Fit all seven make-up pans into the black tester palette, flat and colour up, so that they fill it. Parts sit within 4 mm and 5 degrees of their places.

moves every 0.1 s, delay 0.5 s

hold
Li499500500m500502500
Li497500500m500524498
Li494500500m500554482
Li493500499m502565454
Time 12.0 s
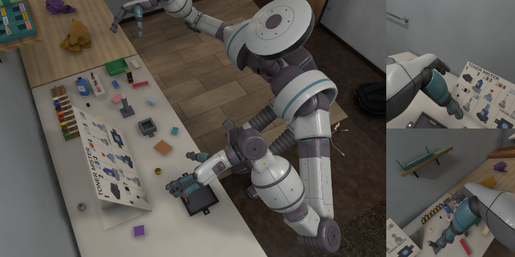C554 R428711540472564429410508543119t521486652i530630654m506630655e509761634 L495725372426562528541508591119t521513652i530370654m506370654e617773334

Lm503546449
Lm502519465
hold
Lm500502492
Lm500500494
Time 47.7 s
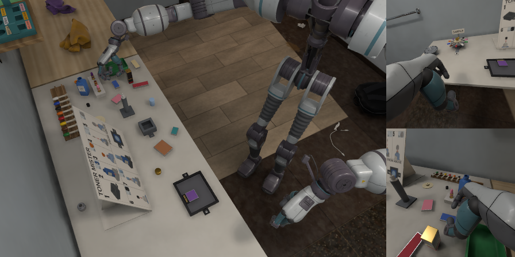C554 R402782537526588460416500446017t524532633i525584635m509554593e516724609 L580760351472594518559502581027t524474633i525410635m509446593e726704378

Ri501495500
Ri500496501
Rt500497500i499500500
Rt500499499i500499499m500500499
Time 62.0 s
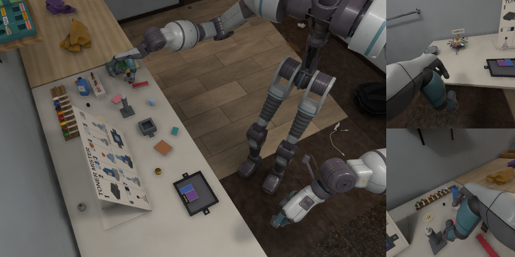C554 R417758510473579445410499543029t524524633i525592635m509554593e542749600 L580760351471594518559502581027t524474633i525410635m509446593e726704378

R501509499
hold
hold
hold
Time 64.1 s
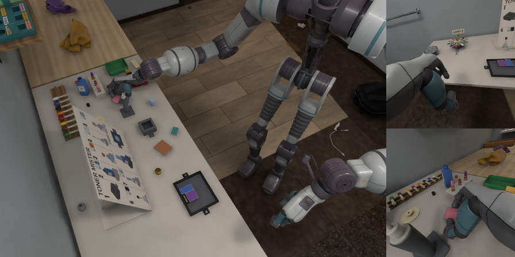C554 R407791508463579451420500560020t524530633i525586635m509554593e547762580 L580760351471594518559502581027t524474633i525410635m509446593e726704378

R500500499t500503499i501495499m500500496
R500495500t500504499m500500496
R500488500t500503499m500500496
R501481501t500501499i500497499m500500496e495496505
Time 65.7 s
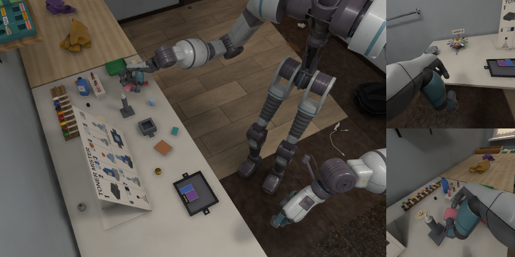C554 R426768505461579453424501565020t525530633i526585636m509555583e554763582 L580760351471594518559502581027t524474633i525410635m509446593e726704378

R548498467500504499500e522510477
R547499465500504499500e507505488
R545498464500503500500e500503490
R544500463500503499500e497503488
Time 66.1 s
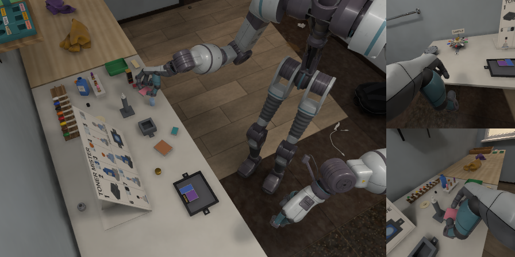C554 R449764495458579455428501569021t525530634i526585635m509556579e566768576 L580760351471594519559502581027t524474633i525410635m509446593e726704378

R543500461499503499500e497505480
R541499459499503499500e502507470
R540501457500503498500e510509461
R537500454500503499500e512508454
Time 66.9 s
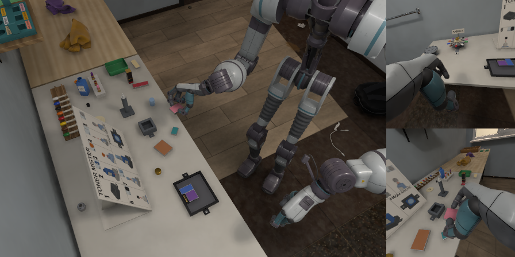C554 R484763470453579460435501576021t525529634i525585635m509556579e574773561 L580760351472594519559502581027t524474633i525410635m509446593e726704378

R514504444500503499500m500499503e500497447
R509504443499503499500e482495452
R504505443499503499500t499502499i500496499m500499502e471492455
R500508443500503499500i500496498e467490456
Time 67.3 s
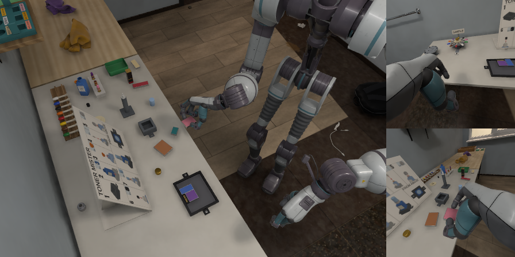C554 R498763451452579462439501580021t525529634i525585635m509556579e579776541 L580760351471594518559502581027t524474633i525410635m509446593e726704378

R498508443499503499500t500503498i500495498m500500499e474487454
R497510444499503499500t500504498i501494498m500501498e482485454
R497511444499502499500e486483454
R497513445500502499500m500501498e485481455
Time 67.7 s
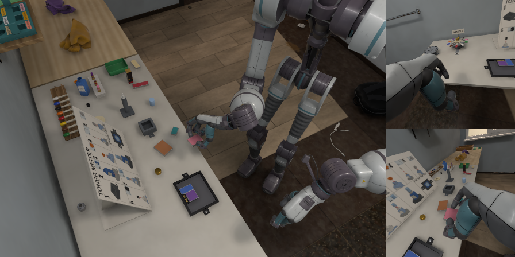C554 R505765426449579465444502583020t524529634i526585636m509555582e578775520 L580760351471594518559502581027t524474633i525410635m509446593e726704378

R497516445500503499500e483479456
R498518446499503499500e480476457
R501521448499503499500e478474460
R504521457e479476468
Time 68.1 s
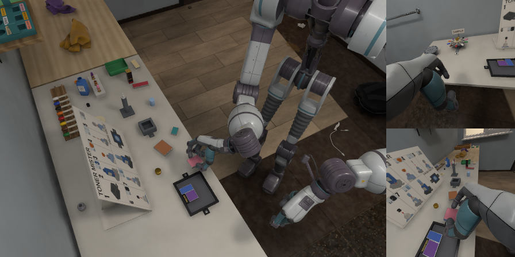C554 R504769403447579468449502586020t524530634i525585636m509555580e568770500 L580760351472594518559502581027t524474633i525410635m509446593e726704378

R506519468e481481477
R505515481499500498500e487487487
R504511490e492493493
R503506496
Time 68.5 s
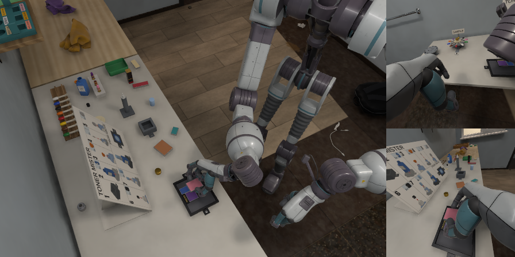C554 R503776380446579471454501589021t524530634i525585636m509556579e561761481 L580760351472594518559502581027t524474633i525410635m509446593e726704378

hold
Rt500502499i500496499
Rt500501499m500499502
Rm500499503
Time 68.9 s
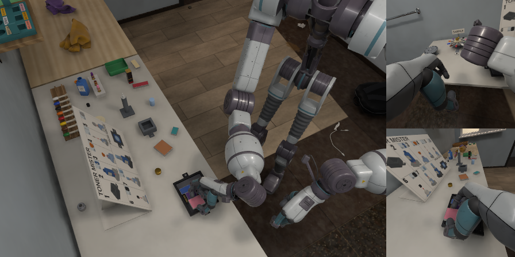C554 R505783369445579472456501590021t524530634i525585636m509556579e555752470 L580760351471594518559502581027t524474633i525410635m509446593e726704378

R499500500m500499503
Rm500500502
hold
R500501500
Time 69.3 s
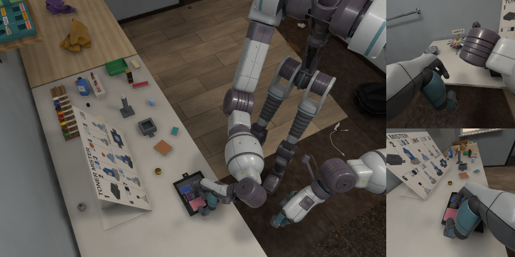C554 R506784368446579471456502590021t524530634i525585636m509556579e554752469 L580760351471594518559502581027t524474633i525410635m509446593e726704378

R498506502501500500500e492498502
R496512503e486496502
R495512503m500500501e486496502
R498509501501500499500e491497500
R500504500e494498499
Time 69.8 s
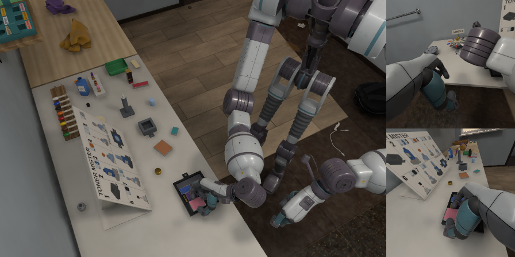C554 R505784368446579471456502590020t524530634i525585636m509555582e554752469 L580760351471594518559502581027t524474633i525410635m509446593e726704378

R501502500e496499499
hold
R500501501
R499500501
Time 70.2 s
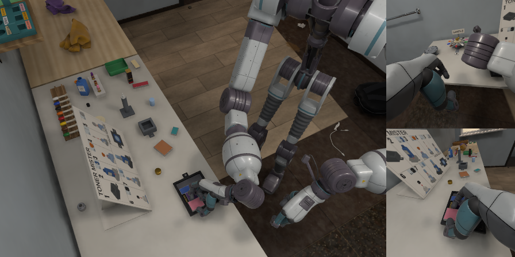C554 R504788369446579472456501590020t524529634i525585636m509555583e550750470 L580760351471594518559502581027t524474633i525410635m509446593e726704378

R499500502
R499500500503500500500e510501496
R499501499507500500500e520500490
R500501498510500499500e525498484
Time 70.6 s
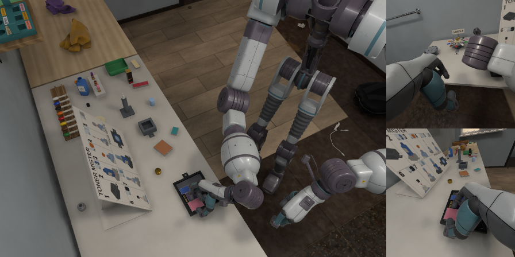C554 R504789369446580473456501590020t524529634i525585636m509555584e548750470 L580760351471594518559502581027t524474633i525410635m509446593e726704378

R500502498511500500500t500502499i501496498m500500499e523495484
R500502499507500500500t500503499i501495498m500500498
R499500499m500500497
R498500500t500502499i500496499
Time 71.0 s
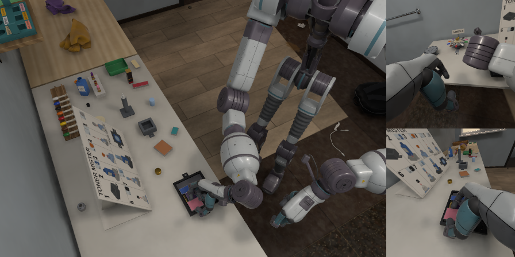C554 R503789370446580474456500590020t524529634i525585636m509555584e549750470 L580760351471594518559502581027t524474633i525410635m509446593e726704378

R498500499t500501499i500497499m500500501
hold
Rt501502498i501496498
R500501500t500501499
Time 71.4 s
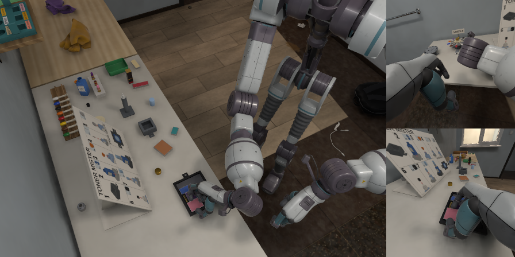C554 R504790369447583484456489589020t524529634i525585636m509555583e558749464 L580760351471594518559502581027t524474633i525410635m509446593e726704378

Ri501497499m500500501
hold
Ri500497499
hold
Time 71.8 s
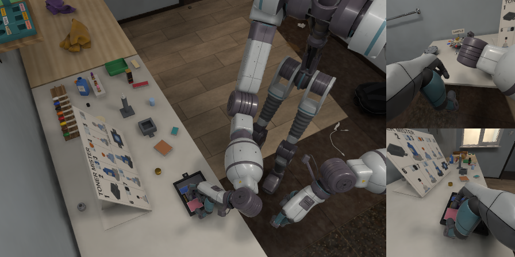C554 R503790369447583484456488589020t524529634i525585636m509555582e557748464 L580760351471594518559502581027t524474633i525410635m509446593e726704378

hold
hold
R499500501
hold
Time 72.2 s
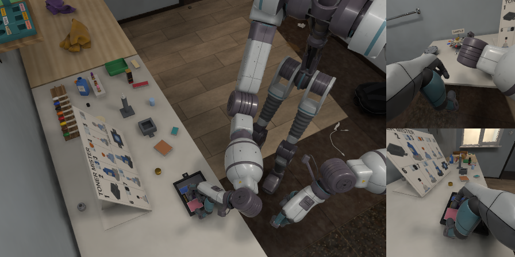C554 R503790369447583484456489589020t524529634i526585635m509555583e557749464 L580760351471594518559502581027t524474633i525410635m509446593e726704378

hold
R499500500i500499499
Rt500501500i500501500
Rt500499500
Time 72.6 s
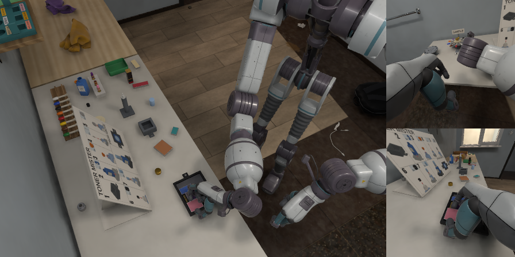C554 R503790369447583484456489589020t524529634i525585635m509555583e557749464 L580760351471594518559502581027t524474633i525410635m509446593e726704378

R499499500i500501500
R499497500t500498500i500502500
R499494500t500498500
R500493500t500497500i499505500m500499504e505501499
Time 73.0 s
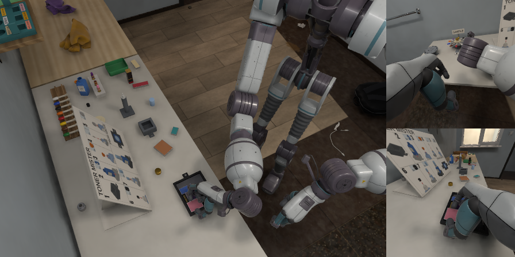C554 R503790369447583484456489589021t524529634i525585635m509555583e557749464 L580760351471594518559502581027t524474633i525410635m509446593e726704378

R500493501m500499506e508501498
R501495501t500499500m500500507e506501499
R500497500501500501500m500500505e502500499
hold
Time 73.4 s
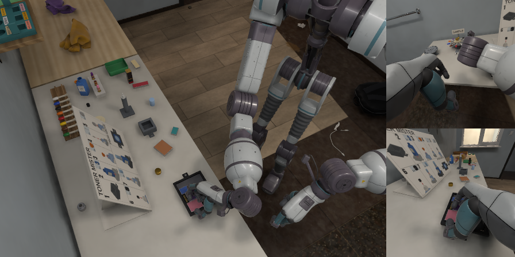C554 R502789369447583484456489589023t524528634i525586635m509555583e557748464 L580760351471594518559502581027t524474633i525410635m509446593e726704378

Rm500500502
hold
hold
R500495500e504501499
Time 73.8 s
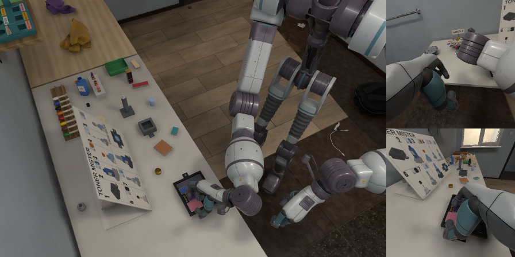C554 R503786369447583484456489589027t524525634i525591635m509554590e559749464 L580760351471594518559502581027t524474633i525410635m509446593e726704378

R499489502t501499500i500501500e509502500
R497487509t499495505i499505505e511507506
R495489520t498492511i498506510e512513515
R493490534500500499500t496491514i497510515e514522526
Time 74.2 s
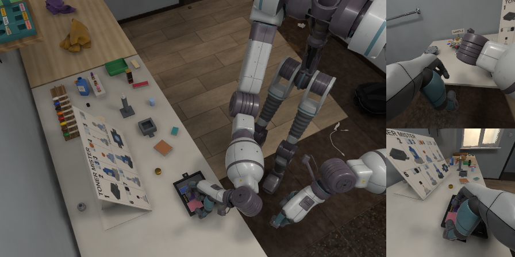C554 R503786369447583485456488589027t524525634i525591635m509554593e559749463 L580760351471594518559502581027t524474633i525410635m509446593e726704378

R492488544500500498500t499493513i499506513e516525533
R492488552500499497500t501492508i500503507e519526537
R494488556501499497500t502495504i500504503e520525539
R496490559501499497500t502497501e519523540
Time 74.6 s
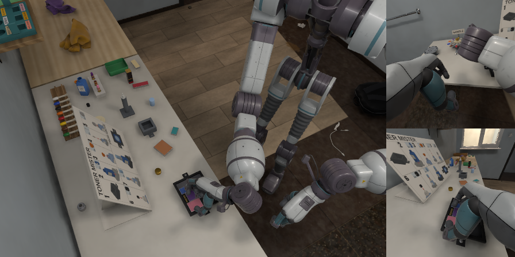C554 R502782371447583485455488589032t523522637i524594639m509554593e562750464 L580760351471594518559502581027t524474633i525410635m509446593e726704378

R497492559501500497500e517520540
R496493559501500497500t500499500i500501500e515517539
R496495558502499497500t498499500e514515539
R496496559502499497500e512514540
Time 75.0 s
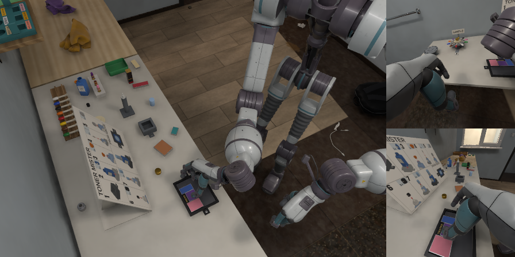C554 R499777389451586483453491588048t522511652i522603654m509554593e568759477 L580760351471594519559502581027t524474633i525410635m509446593e726704378

R495496558501499497500e510512539
R494497558501499497500
R493497558501499496500
R492497558501499496500
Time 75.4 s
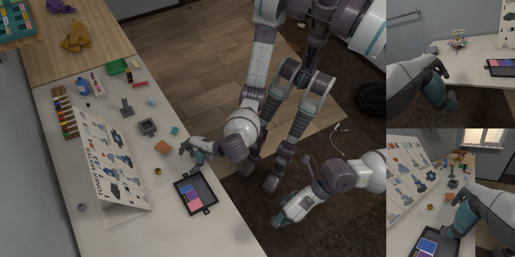C554 R498774410456588483452493587051t524509653i522607655m509554593e575768493 L580760351471594519559502581027t524474633i525410635m509446593e726704378

R490498558502499497500
R488500557502499497500
R486500556501499496500e497503540
R485500555501499496500e495501540
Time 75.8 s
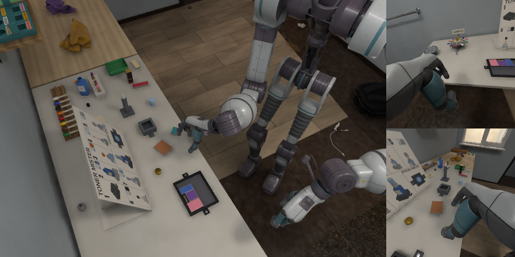C554 R496772437461591483449495586052t522509653i522607654m509554593e579773510 L580760351471594519559502581027t524474633i525410635m509446593e726704378

R483500555502499496500e496500539
R482500555502499497500e497498537
R481501555501499497500e496497537
R479501554501499496500e495497535
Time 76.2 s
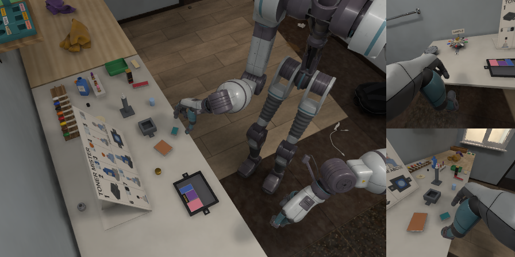C554 R492771460467593483447497585052t522509653i522607654m509554593e581776527 L580760351471594519559502581027t524474633i525410635m509446593e726704378

R477500553501499497500e494495533
R476501552501500498500e495494532
R475501552501500499500e496493532
R473501552e497493531
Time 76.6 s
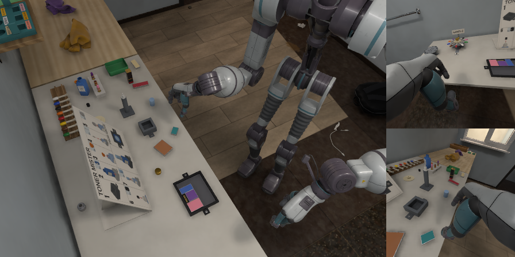C554 R484771482473595484445499584052t522509653i522607654m509554593e579776543 L580760351471594519559502581027t524474633i525410635m509446593e726704378

R472501551e496493529
R471502549e495493527
R470503548e494492525
R468503547e493491523
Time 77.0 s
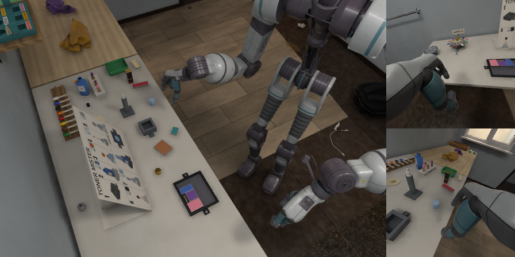C554 R474771504477596484444501583052t522509653i522607654m509554593e577774557 L580760351471594519559502581027t524474633i525410635m509446593e726704378

R467503548e491491522
R467504547e490492521
R466505546e489492520
R466506546e488491518
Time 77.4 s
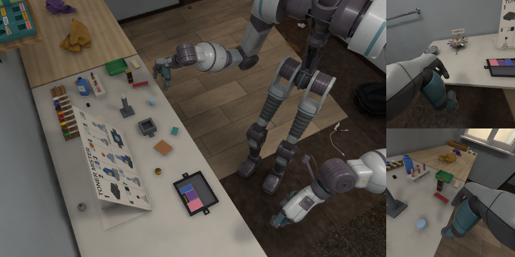C554 R462772524478596484444501583052t522509653i522607654m509554593e574771569 L580760351471594519559502581027t524474633i525410635m509446593e726704378

R466506546e488491517
R468508547e489491517
R469509546e489491516
R475508540e492492514
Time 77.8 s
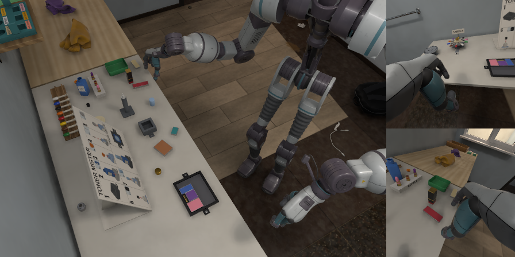C554 R448773543478596484444502583052t522509653i522607654m509554593e570768578 L580760351471594519559502581027t524474633i525410635m509446593e726704378

R482508532e495494511
R489506523
R494505514501500501500
R497502507
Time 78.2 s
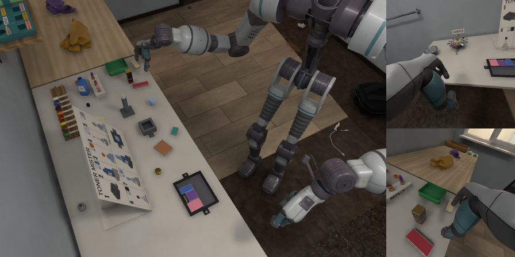C554 R434775562478596483444502583052t522509653i522607654m509554593e564764586 L580760351471594519559502581027t524474633i525410635m509446593e726704378

hold
hold
hold
hold
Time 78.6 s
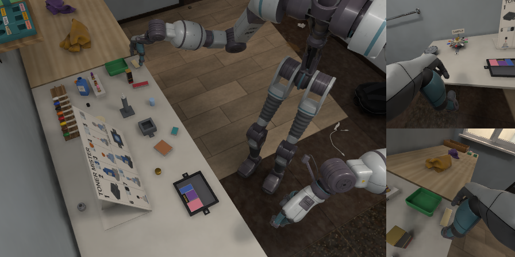C554 R426778574478596483444502583052t522509653i522607654m509554593e561761591 L580760351471594518559502581027t524474633i525410635m509446593e726704378

hold
R498506498500501500500
R496512497
R495516497500502500500
R496516498
R497514498
